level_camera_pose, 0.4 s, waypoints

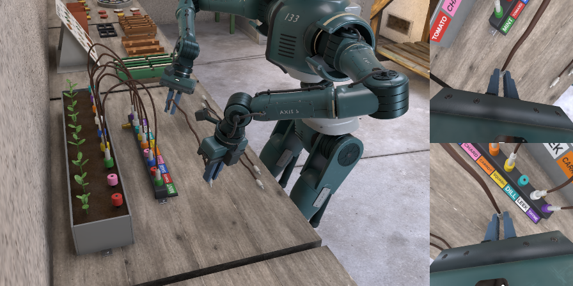R -148 659 1340, -30 91 -27, -94 -23 26, 11. L -8 623 902, -31 94 15, 74 14 66, 11. Base. Camera 744, 0 51 86, 100 0 0
R463665585470591473406477526011 L498656476469594515574514566011 B500500500

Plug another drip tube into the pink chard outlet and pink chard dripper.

R461660562456576453419489557000 L476638477449579534562507578000
